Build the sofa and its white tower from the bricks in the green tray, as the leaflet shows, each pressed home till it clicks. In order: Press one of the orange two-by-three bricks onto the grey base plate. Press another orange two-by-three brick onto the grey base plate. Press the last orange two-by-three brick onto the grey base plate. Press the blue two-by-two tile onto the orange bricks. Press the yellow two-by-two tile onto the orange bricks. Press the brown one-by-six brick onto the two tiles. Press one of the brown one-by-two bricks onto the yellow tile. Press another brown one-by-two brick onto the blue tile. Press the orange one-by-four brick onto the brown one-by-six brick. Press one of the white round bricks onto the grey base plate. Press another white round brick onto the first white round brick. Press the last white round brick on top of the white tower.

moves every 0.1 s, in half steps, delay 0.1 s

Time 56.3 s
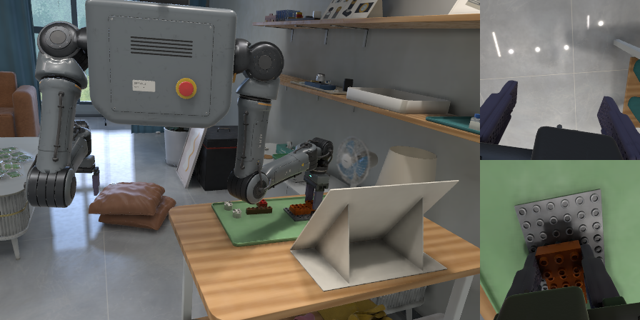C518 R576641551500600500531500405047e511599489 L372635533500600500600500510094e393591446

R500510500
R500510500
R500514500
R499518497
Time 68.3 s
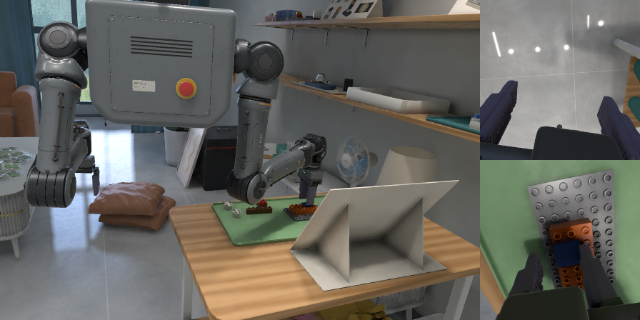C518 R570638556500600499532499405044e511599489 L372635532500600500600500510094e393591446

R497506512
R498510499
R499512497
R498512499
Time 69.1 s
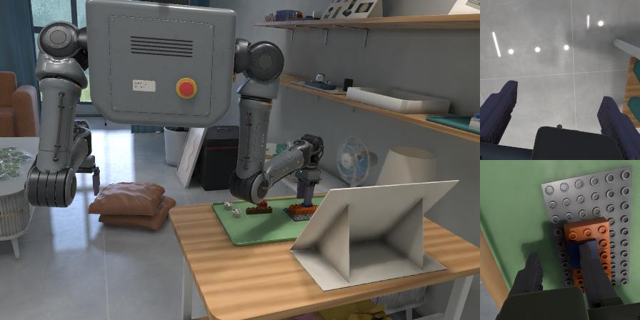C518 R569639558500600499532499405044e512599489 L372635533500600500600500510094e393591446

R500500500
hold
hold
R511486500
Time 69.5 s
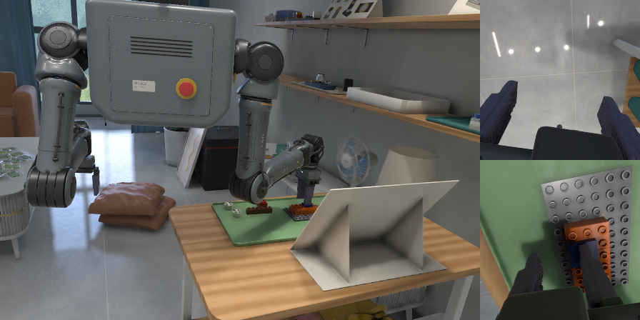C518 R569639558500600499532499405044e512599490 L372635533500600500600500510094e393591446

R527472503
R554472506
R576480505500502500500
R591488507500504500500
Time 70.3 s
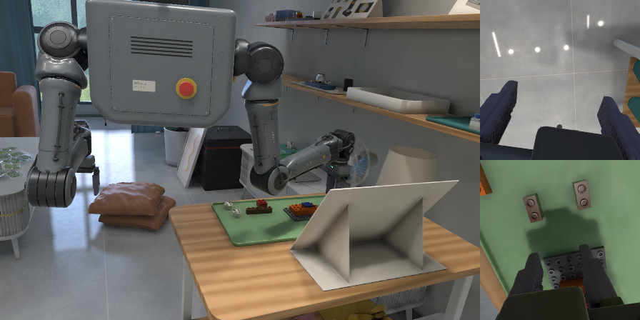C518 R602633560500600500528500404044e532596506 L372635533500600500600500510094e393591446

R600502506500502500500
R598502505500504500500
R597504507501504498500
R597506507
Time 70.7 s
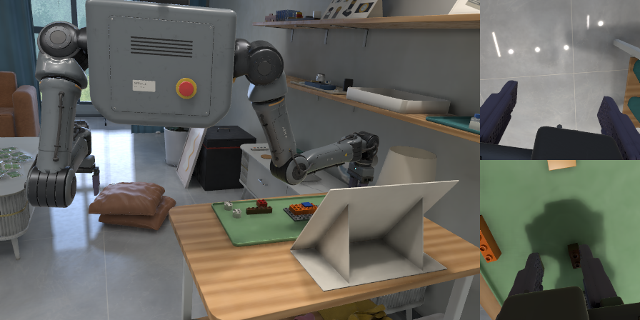C518 R621634562499600500526500404044e544591513 L372635533500600500600500510094e393591446

R593508506501504498500
R583508503
R568508503499502497500
R547510503499502497500
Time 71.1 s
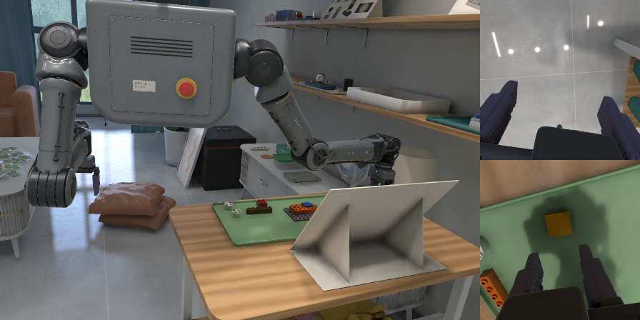C518 R642636563499600500524500403044e563578520 L372635533500600500600500510094e393591446

R527512503501502498500
R513508501
hold
hold
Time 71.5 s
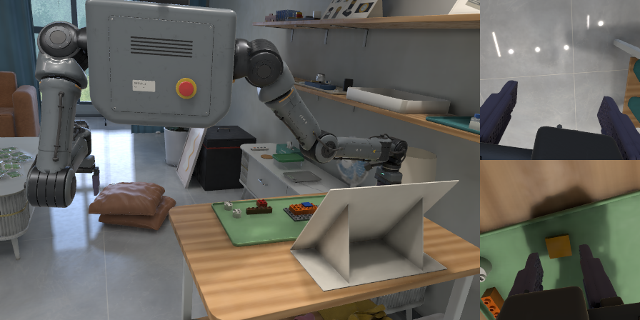C518 R646637563500600500523500403044e566574522 L372635533500600500600500510094e393591446

hold
R497522501
R495540502
R495542502
R497532501
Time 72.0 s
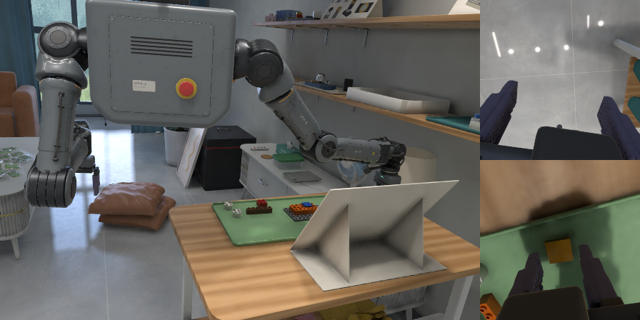C518 R646643564500600500523500403044e566574522 L372635533500600500600500510094e393591446

R500516500
hold
hold
R500500500500500500460
R500502500500500500460
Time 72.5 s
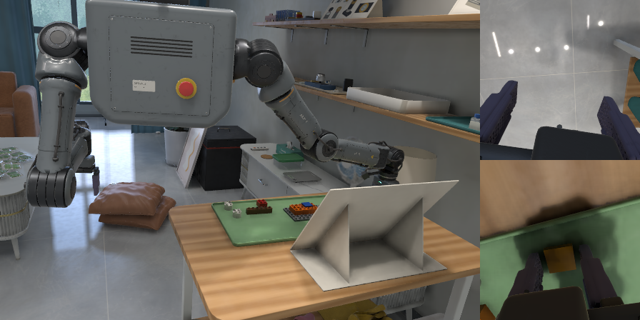C518 R645646564500600500523500403044e567574522 L372635533500600500600500510094e393591446

R500500500500500500460
hold
R500500500500500500460
R500500500500500500469
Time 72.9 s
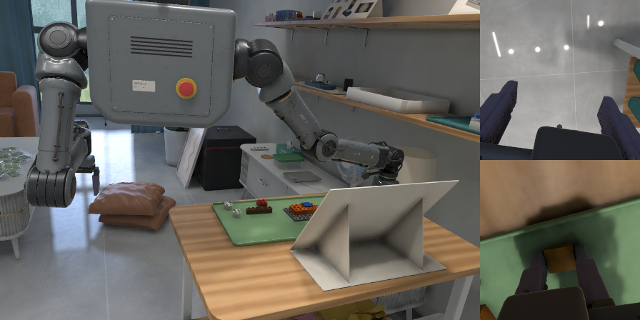C518 R645646564500600500523500403031e567574522 L372635533500600500600500510094e393591446

R498498499
R487484499
R473472497
R445472491500498500500
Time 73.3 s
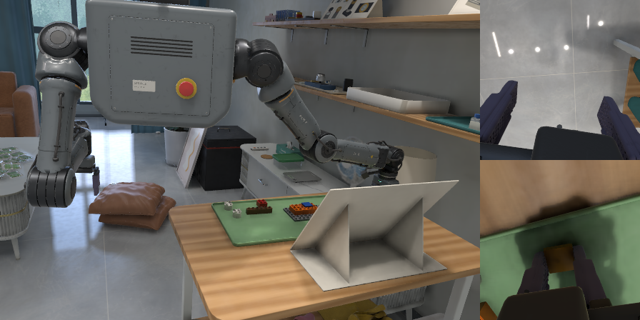C518 R645645564500600500523500403031e565575522 L372635533500600500600500510094e393591446

R418476484
R399482480499498502500
R395486481499496502500
R397490482
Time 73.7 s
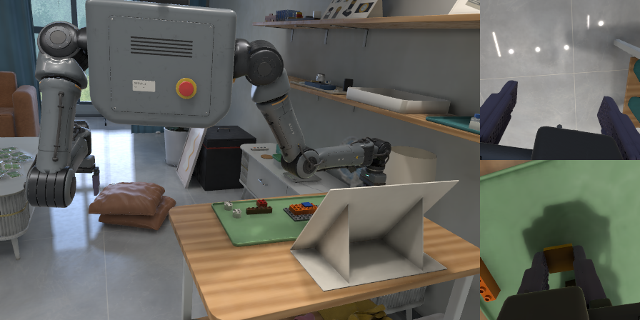C518 R628639561501600501524500403031e550588515 L372635533500600500600500510094e393591446

R397492482499498502500
R394494483499496502500
R394494483
R394496483499496502500e423516456
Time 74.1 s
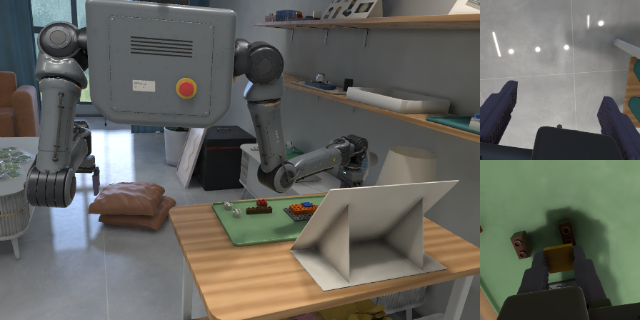C518 R605636557501600501527500404031e532596505 L372635533500600500600500510094e393591446

R397498482e424510454
R396498483499496502500e428506449
R399500482
R409502484500496500500
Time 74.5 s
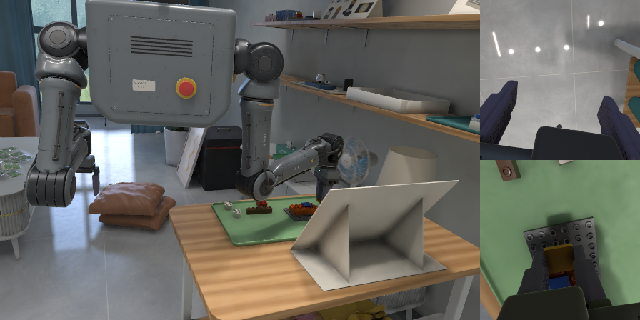C518 R579635552500600500530500405031e512599491 L372635533500600500600500510094e393591446

R423502486
R447506492499498502500
R467508495
R486506498
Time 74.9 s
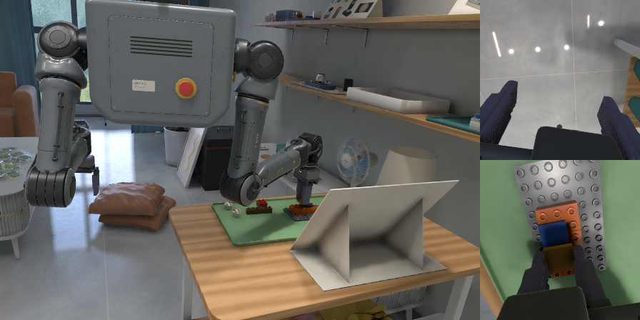C518 R564636549500600500532500405031e505597482 L372635532500600500600500510094e393591446

hold
R500500500
hold
hold
R502506501
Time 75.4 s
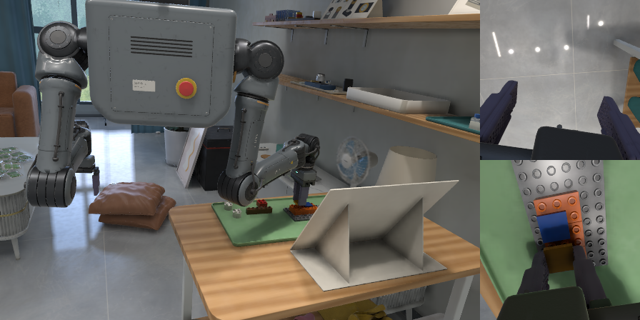C518 R563637549500600500532500405031e504597482 L372635533500600500600500510094e393591446

R504510502
R504510502
R502508501
R500510500
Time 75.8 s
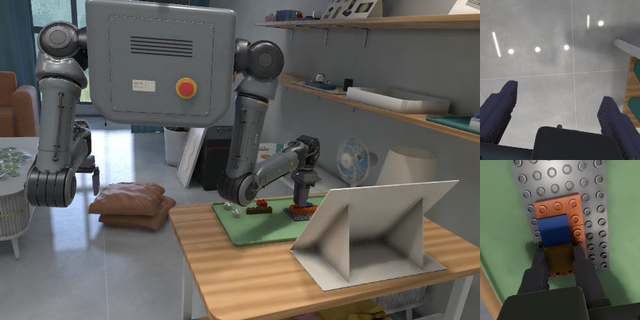C518 R564639550500600500532500405031e505597482 L372635533500600500600500510094e393591446

R498514499
R499514497
R499512497
R498506499
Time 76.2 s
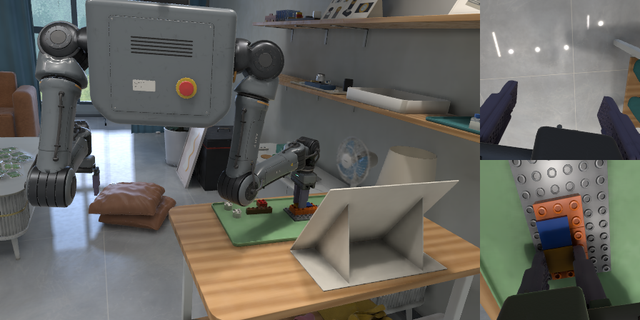C518 R564640550500600500532500405031e505597482 L372635533500600500600500510094e393590446

R500500500
R500498500
hold
hold
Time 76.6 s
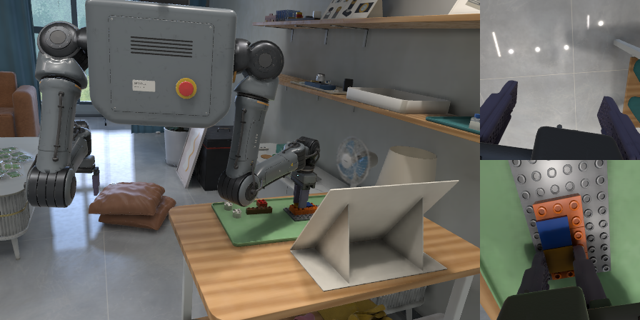C518 R564640550500600500532500405031e504597482 L372635533500600500600500510094e393591446

R500500500500500500513
hold
hold
hold
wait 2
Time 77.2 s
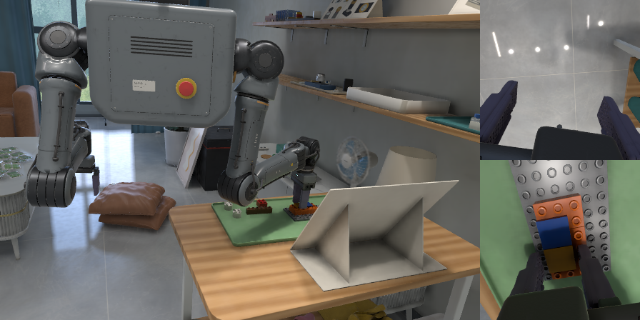C518 R564640550500600500532500405044e504597482 L372635533500600500600500510094e393591446

R500498500
R500492500
R498486504
R492490525
R488498543
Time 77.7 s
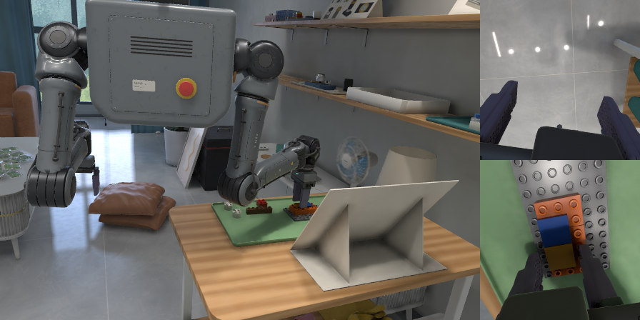C518 R563638550500600500531500405044e506598483 L372635533500600500600500510094e393591446

R490504533
R495506511
R498510499
R499512497
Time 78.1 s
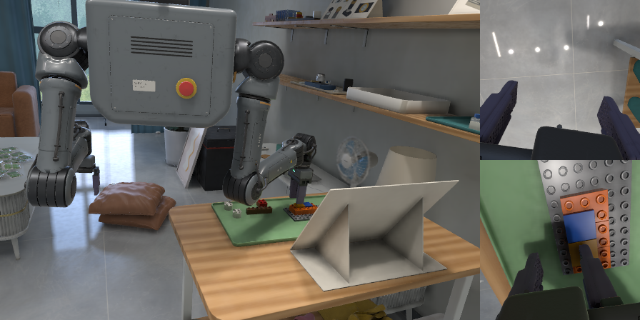C518 R562638556500600500532500405044e508598485 L372635533500600500600500510094e393591446

R500512500
R498514499
hold
hold
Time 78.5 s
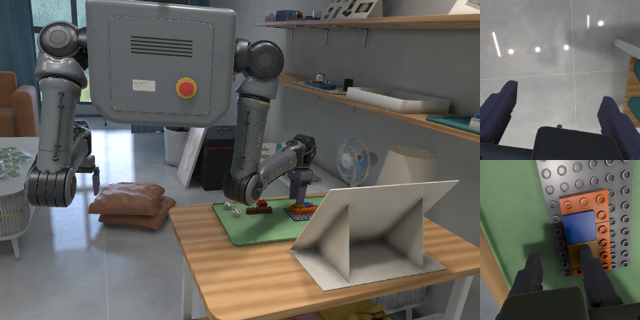C518 R562639556500600499531499405044e508598484 L372635533500600500600500510094e393590446

R500506500
R500500500
hold
hold
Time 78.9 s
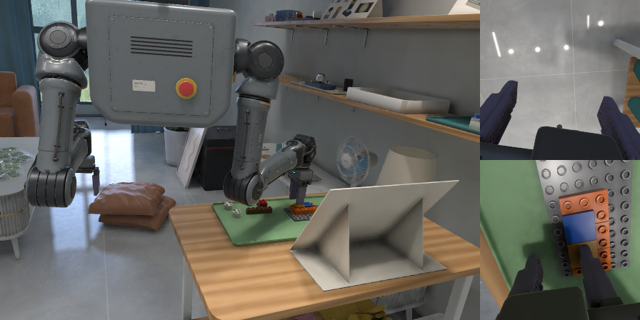C518 R562639556500600499532499405044e508598485 L372635533500600500600500510094e393591446

R490482498502500501486
R475466492
R447470481
R419484470498502499500
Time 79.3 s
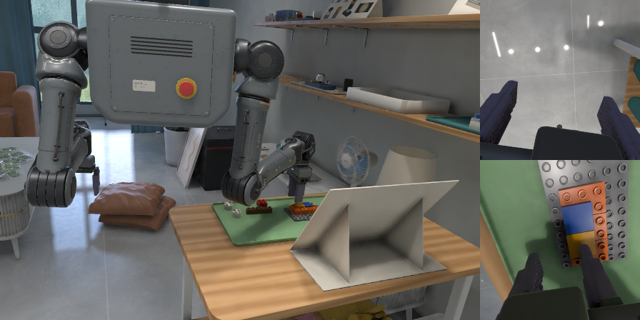C518 R558634555500600500531500405044e505597480 L372635533500600500600500510094e393591446

R405498463498504499500
R405506463500504500500e487474414
R411510468501504503500e498474423
R427514473e505476439
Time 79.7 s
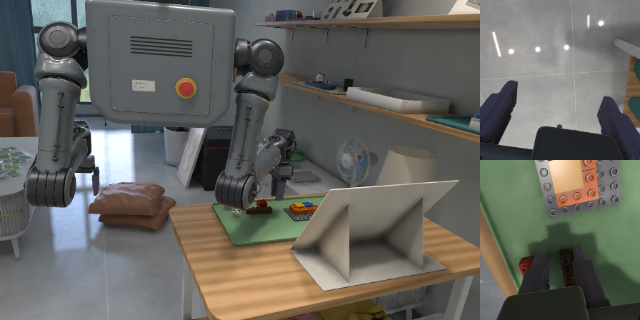C518 R540634548501600500529499404030e503593466 L372635533500600500600500510094e393591446

R449516482500502500500e505482459
R470516489500502500500e503488477
R486510496
hold
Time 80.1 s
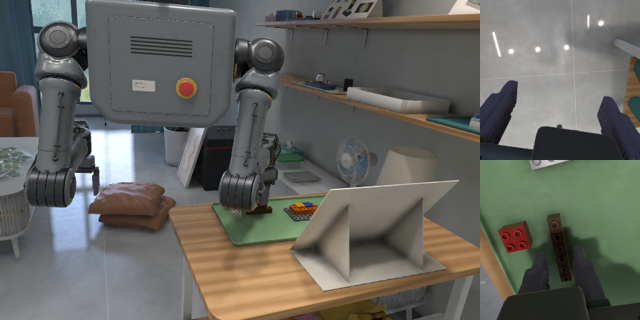C518 R527637543501600500528500404030e505589456 L372635533500600500600500510094e393590446

hold
R499518502
R497534501
R498532499
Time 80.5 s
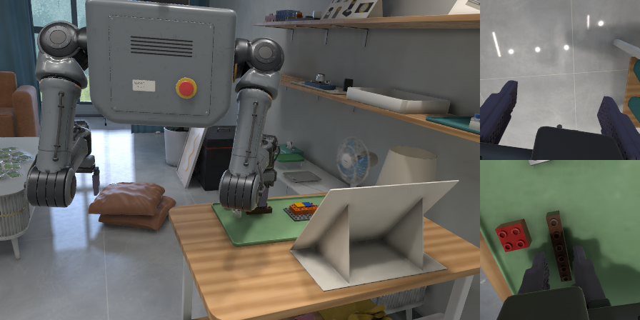C518 R527639543500600500527500404030e505589456 L372635533500600500600500510094e393590446

R498524499
R500514500
R500504500
hold
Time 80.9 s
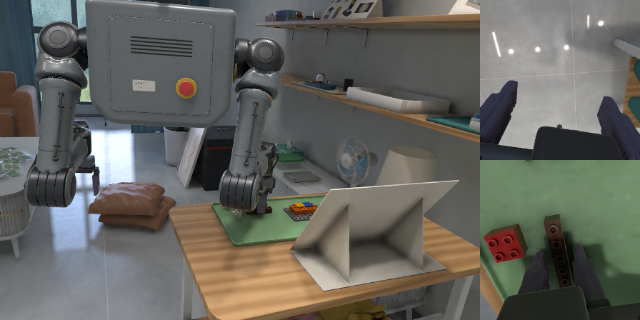C518 R527645543500600500528500404030e505589456 L372635533500600500600500510094e393590446

hold
R500500500500500500470
hold
hold
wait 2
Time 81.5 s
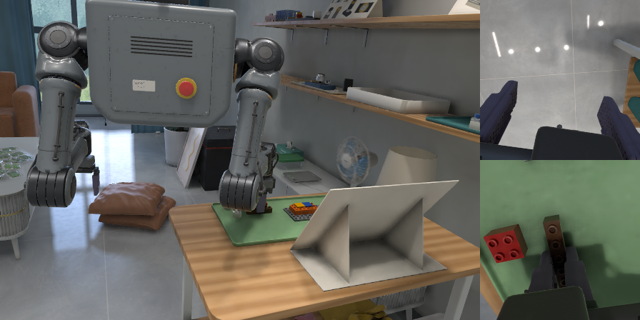C518 R527645543500600500527500404015e505589455 L372635533500600500600500510094e393590446

hold
R502498501
R506482501
R515462500
R541456500500498500500e492508518
R568460503e496516535
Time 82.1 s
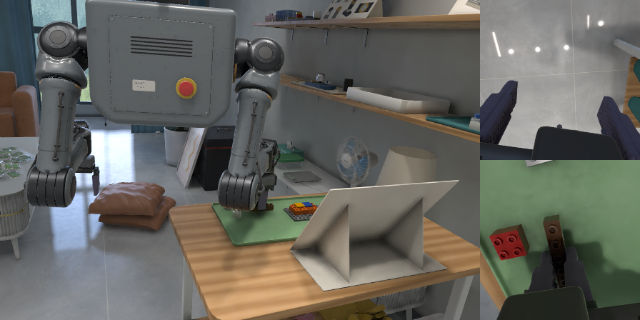C518 R528640543500600500528500404015e504589456 L372635533500600500600500510094e393590446

R587470505500498500500e496520549
R598482505
R601492502498496499500
R600496502
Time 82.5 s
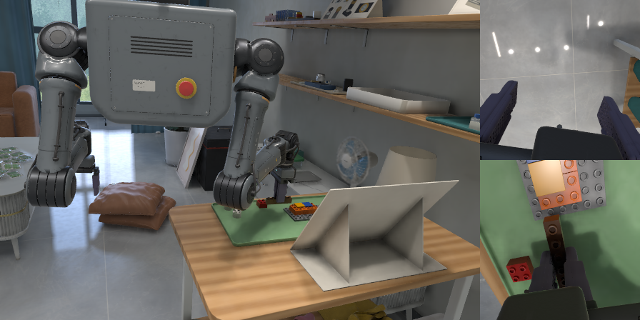C518 R546634544499600501529501404015e502593467 L372635533500600500600500510094e393590446

R590500504499498497500
R575506502501498498500
R552510501501498498500
R530510500
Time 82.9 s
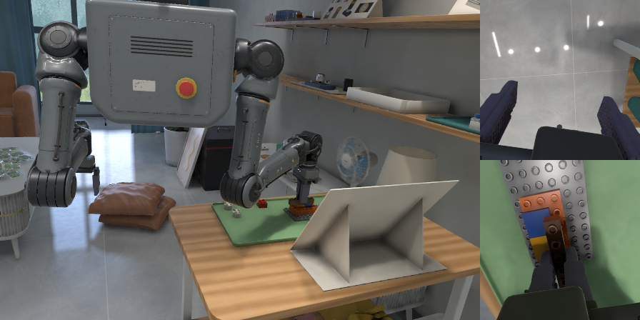C518 R567634545499600500531501405015e507597480 L372635533500600500600500510094e393590446

R513508499
hold
hold
hold
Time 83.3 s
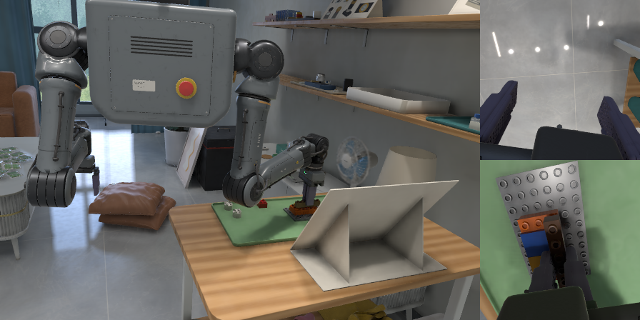C518 R570635545500600500532500405015e508597481 L372635533500600500600500510094e393590446

R499504502
R498510504
R498510504
R499508502
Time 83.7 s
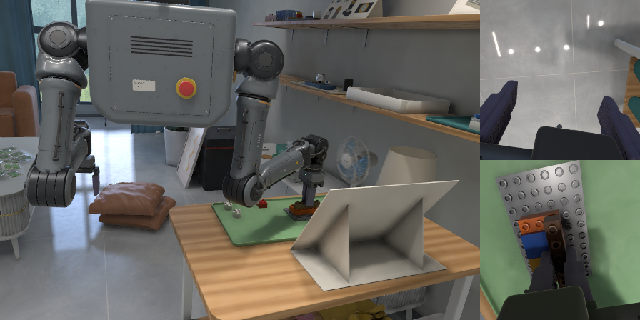C518 R570637545500600500532500405015e508597481 L372635533500600500600500510094e393590446

R500510500
R500514500
R499520497
R497524497
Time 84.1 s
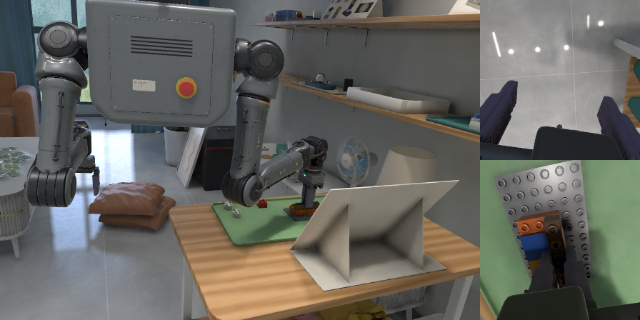C518 R570638545500600500532500405015e508597481 L372635533500600500600500510094e393590446

R497520497
R497518497
R499512497
R498504499
R500502500
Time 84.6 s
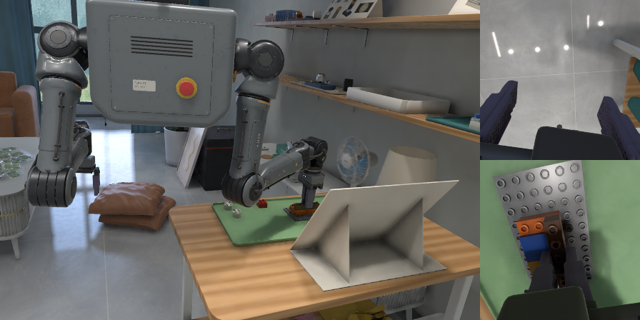C518 R570638545500600500532500405015e507597481 L372635533500600500600500510094e393591446

hold
hold
R501502498500500500515
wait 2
R498502499
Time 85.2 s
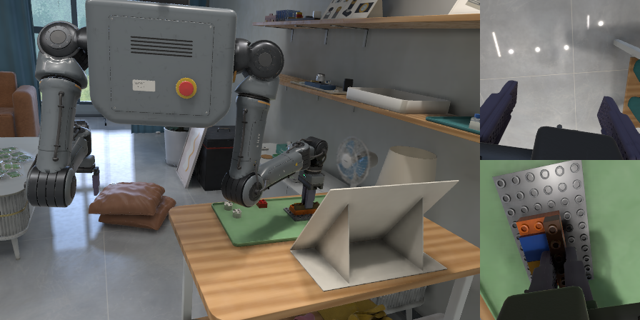C518 R570638545500600500532500405015e507597481 L372635533500600500600500510094e393590446

hold
hold
R502496501
R507478505
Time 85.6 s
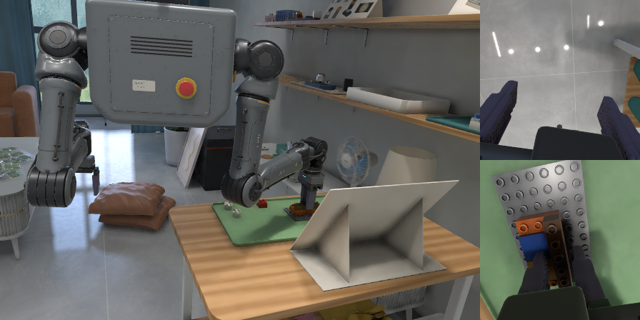C518 R570638545500600500532500405030e507597481 L372635533500600500600500510094e393590446

R517460512
R543460527502500496500
R569470543502500494500
R582486553504500495500
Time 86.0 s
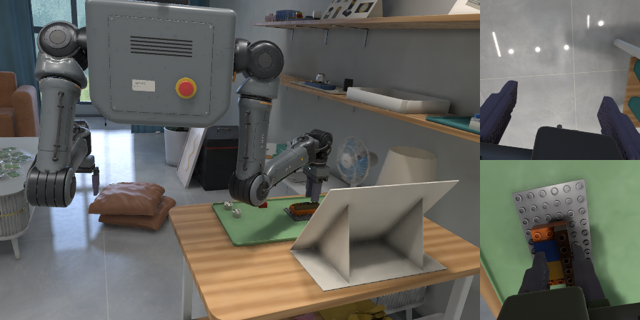C518 R578631551502600501532500405030e516598488 L372635532500600500600500510094e393590446

R588498558
R589508556500498500500
R586514553497498503500
R575520548496500505500
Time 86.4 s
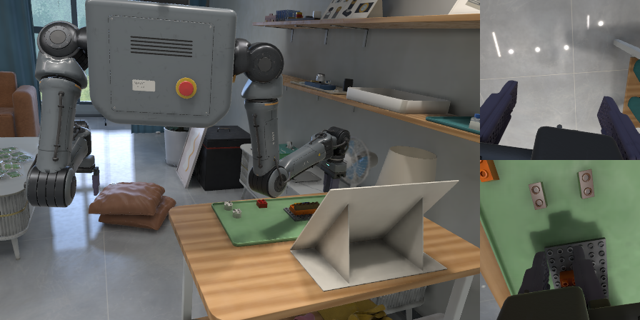C518 R598632563502600501533501405030e531596504 L372635533500600500600500510094e393590446

R561522540
R539526526499500502500
R519526511
R507516503
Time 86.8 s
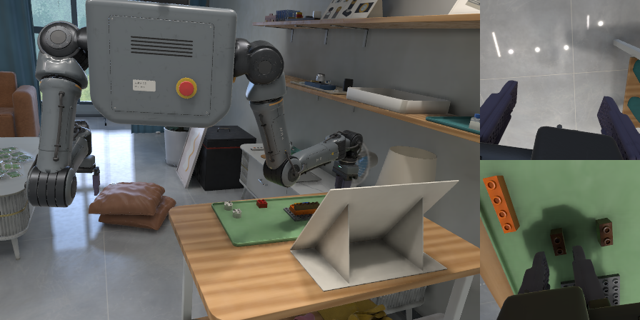C518 R607636569499600500532500405030e538593512 L372635533500600500600500510094e393590446

hold
hold
R497518501
R497534501500498500500
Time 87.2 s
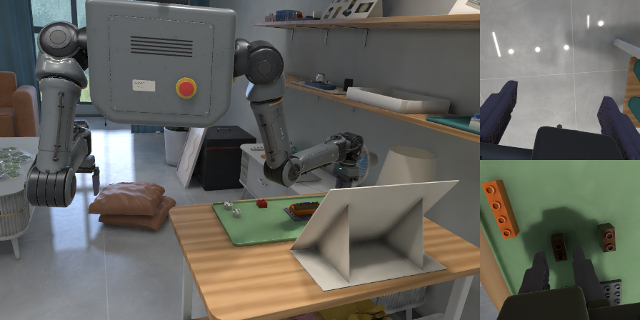C518 R608638570500600500532500405030e539593512 L372635533500600500600500510094e393590446

R497534501
R499524502
R500512500
R500504500
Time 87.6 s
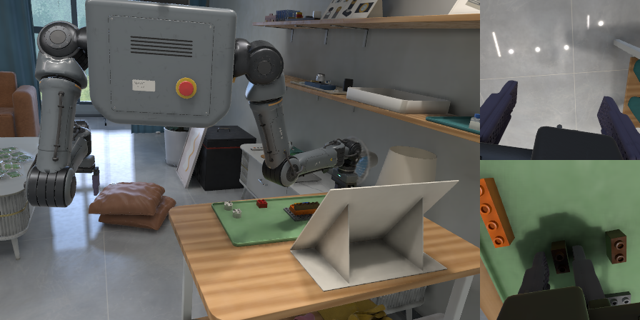C518 R607645570499600500533500406030e538593513 L372635533500600500600500510094e393590446

hold
R500500500
R500500500500498500470
hold
hold
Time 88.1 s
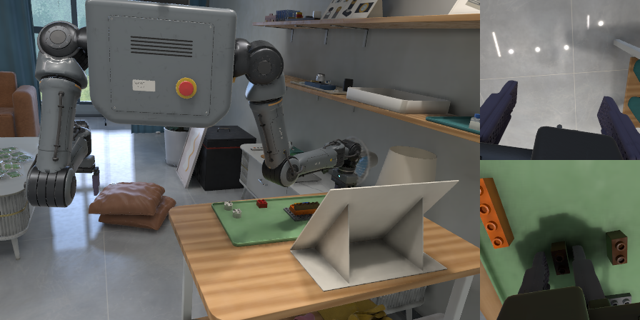C518 R607645570500600500534500406030e537593513 L372635533500600500600500510094e393590446

hold
hold
hold
R500496500
